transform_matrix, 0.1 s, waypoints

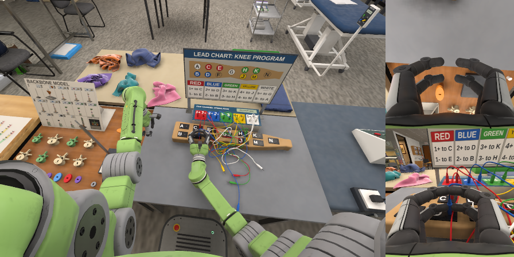R 577 27 847, 100 8 0, 8 -100 0, 0, tips 18 -6 131, 18 4 130, -18 10 130, -18 -10 130. L 552 302 845, 0 -1 -100, -100 -6 0, 19, tips 18 17 130, 18 -18 131, -18 -18 131, -18 18 131. Base. Camera 106 9 1543, 57 6 -82, 11 -99 0
right matrix: -0.003 0.083 0.997 0.577 -0.003 -0.997 0.083 0.027 1.000 -0.003 0.004 0.847; gripper: 0.000; thumb: 0.018 -0.006 0.131; index: 0.018 0.004 0.130; middle: -0.018 0.010 0.130; ring: -0.018 -0.010 0.130
left matrix: 0.060 -0.998 0.000 0.552 -0.998 -0.060 -0.006 0.302 0.006 0.001 -1.000 0.845; gripper: 0.019; thumb: 0.018 0.017 0.130; index: 0.018 -0.018 0.131; middle: -0.018 -0.018 0.131; ring: -0.018 0.018 0.131
base: 0.000 0.000 0.000

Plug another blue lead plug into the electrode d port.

right matrix: 0.000 0.074 0.997 0.577 -0.003 -0.997 0.074 0.026 1.000 -0.003 0.001 0.846; gripper: 0.023; thumb: 0.018 -0.019 0.131; index: 0.018 0.020 0.131; middle: -0.018 0.018 0.131; ring: -0.018 -0.020 0.131
left matrix: 0.060 -0.998 0.008 0.552 -0.998 -0.061 -0.008 0.301 0.009 -0.008 -1.000 0.845; thumb: 0.018 0.018 0.131
